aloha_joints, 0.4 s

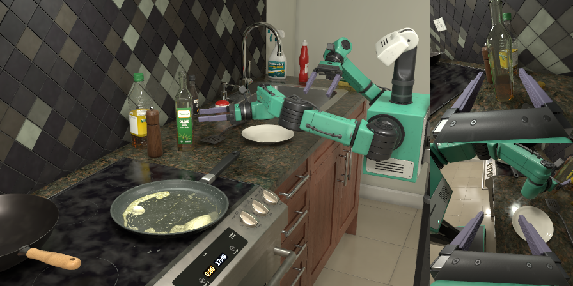R joints 46 62 -7 103 -58 97 -39, 371 -157 180, 11 81 -57, 99 -14 0, 80. L joints 103 8 -102 63 -161 82 92, 707 104 121, 87 48 -7, 48 -88 0, 80. Torso joints 653. Camera -196 1610 670, 46 -81 -35, -87 -49 -3
[1.792, 0.142, -1.778, 1.095, -2.806, 1.424, 1.613, 1.00, 0.807, 1.075, -0.127, 1.794, -1.016, 1.689, -0.686, 1.00, 0.653]

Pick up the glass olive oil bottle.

[1.777, 0.025, -1.895, 0.732, -2.716, 1.164, 1.599, 1.00, 0.796, 1.076, -0.121, 1.799, -1.016, 1.687, -0.689, 1.00, 0.655]
